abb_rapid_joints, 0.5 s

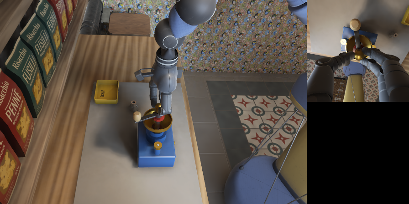R joints 129 26 -125 99 -69 31 -103, 792 -153 245, 0 0 -100, -16 -99 0, 14, tips 0 -18 174, 15 19 177, -15 16 176. Torso joints 592. Camera 1049 344 843, -29 -63 -72, -93 36 7
MoveAbsJ [128.7,26.1,-125.3,98.9,-68.9,30.9,-102.9], vmax, fine, tool0;
g_MoveTo 13.5;
Set_thumb [0.0,-18.5,174.4];
Set_index [15.2,19.1,176.9];
Set_middle [-15.2,16.0,176.5];
Set_torso [592.3];

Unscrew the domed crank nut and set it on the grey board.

MoveAbsJ [132.4,23.9,-131.3,99.7,-62.8,33.6,-152.7], vmax, fine, tool0;
g_MoveTo 0.0;
Set_thumb [0.0,17.3,153.4];
Set_index [15.2,-12.0,161.9];
Set_middle [-15.2,-12.0,162.5];
